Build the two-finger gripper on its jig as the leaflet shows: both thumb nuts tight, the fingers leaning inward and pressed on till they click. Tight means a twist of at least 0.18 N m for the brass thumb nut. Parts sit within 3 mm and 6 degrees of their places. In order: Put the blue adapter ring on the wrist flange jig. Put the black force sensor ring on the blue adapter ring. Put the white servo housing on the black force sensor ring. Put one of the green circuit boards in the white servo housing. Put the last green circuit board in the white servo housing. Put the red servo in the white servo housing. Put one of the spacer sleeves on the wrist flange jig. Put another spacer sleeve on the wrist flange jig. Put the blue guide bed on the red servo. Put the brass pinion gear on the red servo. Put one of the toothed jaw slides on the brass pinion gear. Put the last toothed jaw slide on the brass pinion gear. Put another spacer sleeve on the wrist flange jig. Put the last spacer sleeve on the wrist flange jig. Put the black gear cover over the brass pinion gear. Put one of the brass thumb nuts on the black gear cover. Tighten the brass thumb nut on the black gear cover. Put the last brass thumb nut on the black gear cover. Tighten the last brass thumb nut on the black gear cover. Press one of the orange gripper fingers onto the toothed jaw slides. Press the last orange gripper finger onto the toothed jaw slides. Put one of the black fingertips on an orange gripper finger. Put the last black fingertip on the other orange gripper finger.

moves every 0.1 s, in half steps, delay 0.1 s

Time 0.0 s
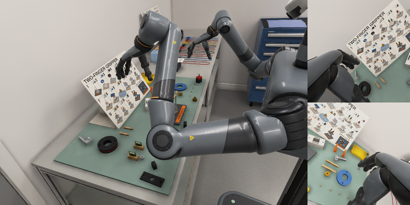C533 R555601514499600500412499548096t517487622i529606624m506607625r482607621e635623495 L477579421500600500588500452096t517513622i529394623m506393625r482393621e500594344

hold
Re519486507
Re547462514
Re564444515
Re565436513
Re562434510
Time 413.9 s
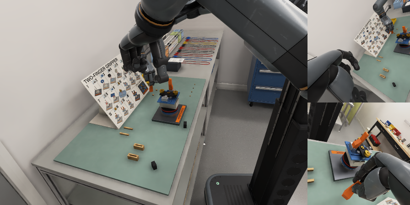C533 R484625491503600496552495415001t517536623i524555625m506554624r486543557e544540522 L493547350500600500565500424032t517487609i527421610m506456575r487460567e576546298

R500480449501436498500e461496443
R502480450501436498500
R505478449501434498500
R507478450503436499500
R507476452502436501500
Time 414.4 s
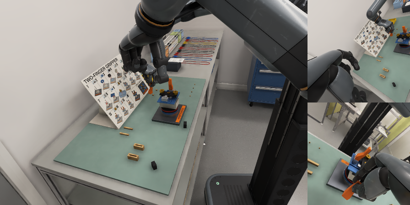C533 R485619477505600500592495461001t517537623i524555625m506554624r486543557e535539508 L493547350500600500565500424032t517487609i527421610m506456575r487460567e576546298

R507474452500436500500e481484462
R511474454503436499500t505527488i499482492m500490495e481480462
R513472455503436499500t506530486i498480491m500488494e486480469
R516470459503436499500t505527488i499482492m500490495e491480478
R521470461503436499500t506530486i498480490m500488493e493474483
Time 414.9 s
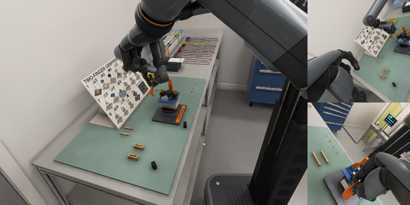C533 R488613466504600504599496516001t517537623i524555625m506554624r486543557e531535500 L493547349500600500565500424032t517487609i527421610m506456575r487460567e576546298

R525468467500436500500e494468490
R527466471500436500500i498480491e494450490
R531464477502436501500m500489494e496448494
R534464481502436501500e501446498
R537470483503436499500e504444497
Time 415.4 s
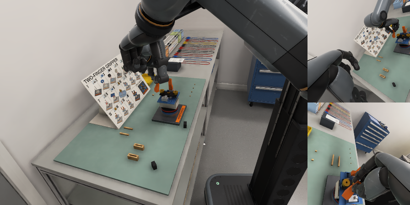C533 R495604458500600507571495570001t517537623i524555625m506554624r486543557e530525497 L493547350500600500565500424032t517487609i527421610m506456575r487460567e576546298

R539478483503438499500e505450498
R533500487501446498500
R522520491500458500500
R512534494500476500500
R505536498t505527488i498481491m500490495
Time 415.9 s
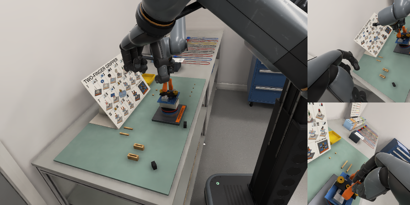C533 R504603455496600507529494596001t517537623i524555625m506554624r486543557e531516497 L493547350499600500565501424032t517487609i527421610m506456575r487460567e576546298

R500520500t504521492i499484493m500493497r500500499
R500506500
hold
hold
hold
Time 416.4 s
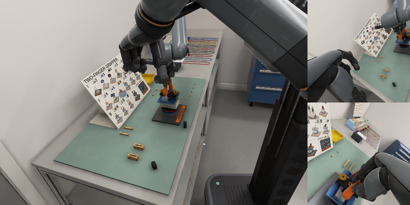C533 R504607455496600507528494596002t517536623i524555625m506554624r486543556e530518497 L493547350500600500565501424032t517487609i527421610m506456575r487460567e576546298

R499506502498498499500
R501514503499494497500
R501516503499496497500
R502512501
R500506500
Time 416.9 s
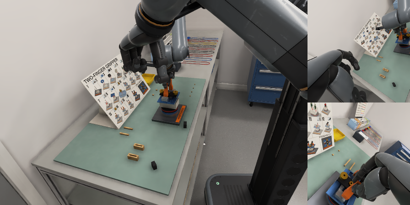C533 R504610455498600506525494597002t517536623i524555625m506554624r486543556e530520497 L493547350500600500565500424032t517487609i527421610m506456575r487460567e576546298

R500502500
hold
hold
R500506500499498502500
R500514500
R502514501
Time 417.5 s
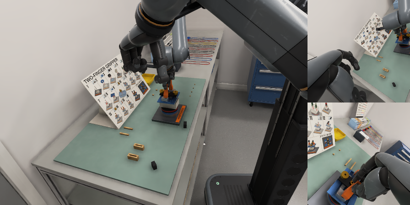C533 R504612455497600506524495597002t517536623i524555625m506554624r486543556e530521497 L493547350500600500565500424032t517487609i527421610m506456575r487460567e576546298

R502510501
Rt504523491i499483493m500492496r500500501
R500506500t504526489i499482492m500491495
Rt505528487i498480491m500490494
Rt505530486i498480490m500489494
hold
R500502500
R500500500
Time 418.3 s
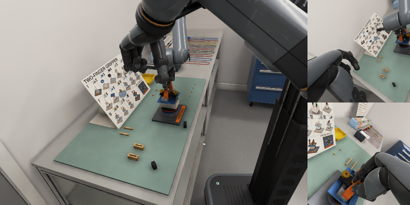C533 R504612455497600506524495597001t517537623i524555625m506554624r486543557e530521497 L493547350499600500565501424032t517487609i527421610m506456575r487460567e576546298

R500496500
R500494500
Rt505523490i499483492m500492496r500500499
Rt504520492i499484493m500494497
hold
Rt504521492
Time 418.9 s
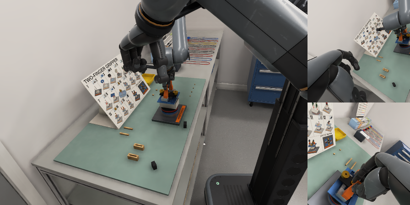C533 R504612455497600506525495597002t517536623i524555625m506554624r486543556e530521497 L493547350500600500565500424032t517487609i527421610m506456575r487460567e576546298

hold
Lt500501503i500497505m500500504
Lt500508510i501488512m500498521
Lt500518513i502479513m500477541
Lt500521509i502481507m500445542
Lt500517502i501487500m500447525
Lm500465507
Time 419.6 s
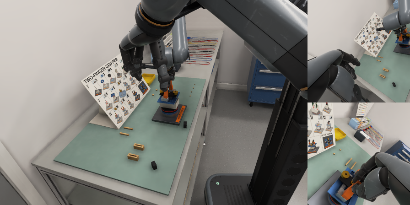C533 R504612455497600506525495597002t517536623i524555625m506554624r486543556e530521497 L493547350500600500565500424082t517507623i529397624m506419623r487460567e576546298

Lm500483499
Lm500492500
Lm500496500
Lm500499500
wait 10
R502504501
R502508501
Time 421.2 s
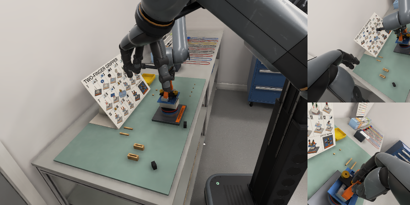C533 R504612455497600506525495597002t517536623i524555625m506554624r486543556e530521497 L493547350500600500565500424096t517513622i529394623m506393625r487460567e576546298

hold
R500504500t503516495i499487495m500495498
Rt501505498i500496498m500498499
Rt500499500i500501500m500501500
Rt500499500i500501500m500501500
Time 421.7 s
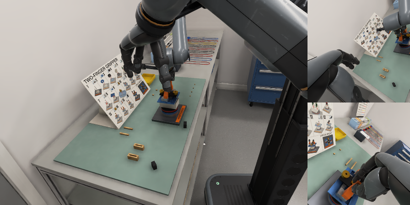C533 R504612455497600506525495597003t517535623i524556625m506554624r486543556e530521497 L493547350499600500565501424096t517513622i529394623m506393625r487460567e576546298

Rt500499500i500502500m500502500
Rt500498500i500502500m500502500
Rt500496500i501506500m500506500r500499502
Rt500496500r500499505
Rt500499500i500503499r500499505
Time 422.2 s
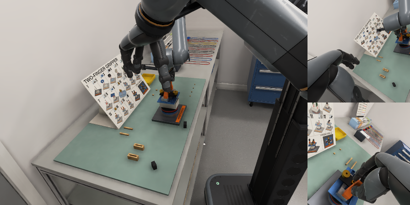C533 R504613455497600506525495597012t517531623i525561625m506560624r487542557e530522497 L493547350500600500565500424096t517513622i529394623m506393625r487460567e576546298

Rr500499505
R500496500r500499505 L499504502t500490502i499508502m500503500
R500476500r500499505 L499522506t500485502i499514502m500508500
R500454500500502500500 L498546513t500483501i499515501m500512500
R501442503500520500500e505468507 L498570519t500487500i499511500m500512500
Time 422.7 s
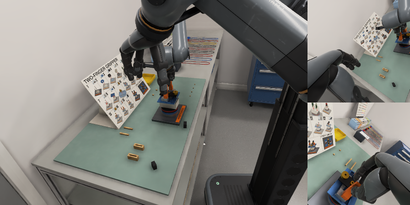C533 R504609455497600506525495597014t517531623i525562624m506562624r487540566e530521497 L493551350500600500565500424083t517501624i528405625m506399625r487460567e577547298

R501440507498540499500e505472507 L495588524t500488500i499511500m500512500
R499452511498554499500e507482512 L493598528t500487500i499512500m500512500
R498464517498562499500e506492514 L493602528t500484500i499511500m500512500
R498474523498566499500e508494520 L493602528i499512500m500512500
R499480529498566499500e510496525 L494600530500496500500t500498500i500505500m500512500
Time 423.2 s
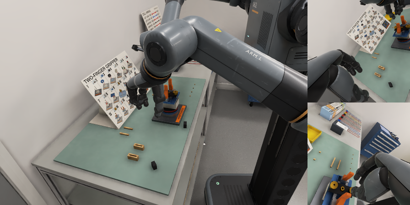C533 R504596458499600505569497572014t517531623i525562624m506562624r487540566e533514502 L491579358500600500565500424038t517478624i526425625m506421625r487460567e581557300

R500486531498566499500e514498531 L495600529500480500500t500499500i499506500m500510500
R501492534498566499500 L494600526501462503500t500499500m500505500
R502498537498566499500 L496600527501446503500t500499500m500501500
R501500538500564500500 L495596529501438503500t500492499i500505499m500503499r500500498
R500502538500566500500e526498542 L494596530501434503500t500499500i500501500m500501500r500500501e520586556
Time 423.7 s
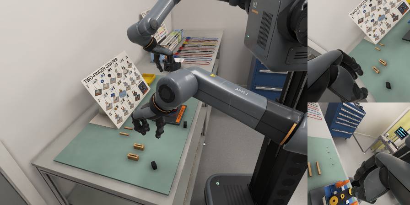C533 R504594466502600503597497524014t517531623i525562624m506562624r487540566e537514510 L489604364500600501586501448030t517477624i526431625m506430625r487460567e585567304

R500504538497566501500e527492540 L495596529499432502500i500499500m500501500r500500501
R500506536497564501500 L493596528499432502500r500500501
R502506537500564500500 L493594528498434504500
R502504537500564500500 L493588528498438504500
R502504537499566502500 L495580524499442502500
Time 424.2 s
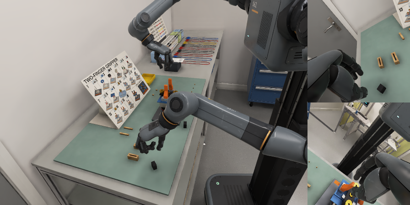C533 R504595476503600501593498462014t517531623i525562624m506562624r487540566e545513522 L487630372498600501600502508028t517476624i526431625m506431624r487460567e589589323

R502506537499566502500e550492544 L496562518499454502500
R502504537499564502500e550490540 L498542513499466502500
R501504534499564502500e553488537 L499522506499482502500
R501504534500566500500e556492536
R501504534500566500500e558490532
